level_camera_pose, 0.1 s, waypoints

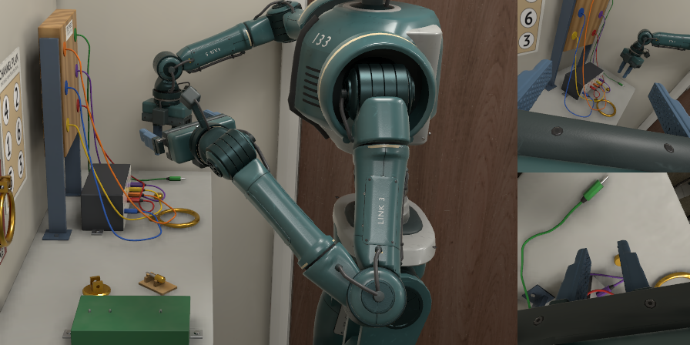R -199 667 1974, -2 100 -1, 93 1 -36, 32. L -124 434 1419, -47 7 88, 87 -17 47, 110. Base. Camera 763, 1 34 94, 100 -4 0
R450667743498600499593501464032 L469609605453507588587483547110 B500500500

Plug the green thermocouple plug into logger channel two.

R453675756497600499533500405032
